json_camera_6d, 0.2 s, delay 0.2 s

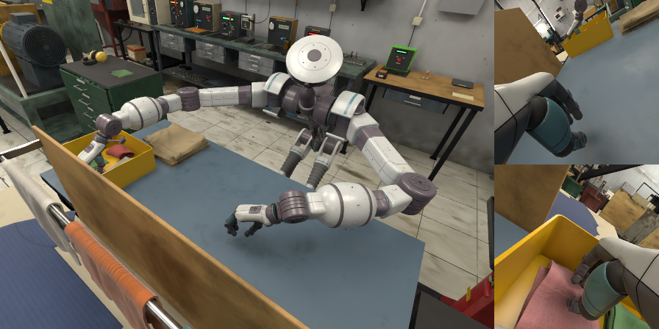R -688 62 1146, -14 85 51, -59 35 -73, 24, tips 22 37 153, 30 81 154, 6 83 154. L -19 241 933, -25 73 63, 95 33 0, 24, tips 22 -36 153, 30 -80 154, 6 -81 154. Base. Camera 825, 5 -79 -61
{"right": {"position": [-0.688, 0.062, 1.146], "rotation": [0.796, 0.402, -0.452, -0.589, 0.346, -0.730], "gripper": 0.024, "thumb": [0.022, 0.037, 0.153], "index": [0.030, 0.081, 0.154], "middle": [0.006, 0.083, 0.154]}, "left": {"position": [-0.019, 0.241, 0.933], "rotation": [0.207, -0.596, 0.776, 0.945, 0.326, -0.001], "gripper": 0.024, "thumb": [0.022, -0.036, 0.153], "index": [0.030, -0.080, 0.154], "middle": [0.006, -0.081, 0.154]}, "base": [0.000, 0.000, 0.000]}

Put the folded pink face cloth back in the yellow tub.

{"right": {"position": [-0.685, 0.045, 1.133], "rotation": [0.796, 0.400, -0.454, -0.593, 0.363, -0.719], "gripper": 0.016, "thumb": [0.022, 0.041, 0.152], "index": [0.030, 0.078, 0.154], "middle": [0.006, 0.080, 0.153]}, "left": {"position": [-0.019, 0.241, 0.933], "rotation": [0.207, -0.596, 0.776, 0.945, 0.326, -0.001], "gripper": 0.024, "thumb": [0.021, -0.037, 0.153], "index": [0.030, -0.080, 0.154], "middle": [0.006, -0.080, 0.154]}, "base": [0.000, 0.000, 0.000]}
